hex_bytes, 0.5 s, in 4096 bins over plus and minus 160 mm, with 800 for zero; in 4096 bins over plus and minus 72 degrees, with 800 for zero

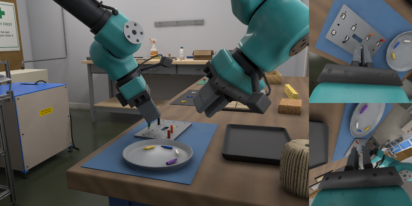R 95 119 504, -61 73 32, -78 -48 -39, 14. L -10 178 651, 51 86 0, 1 0 -100, 4. Camera 224, 0 22 98, 100 2 0

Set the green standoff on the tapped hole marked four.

800800800800800800DA581C7FA83E800800800FFF
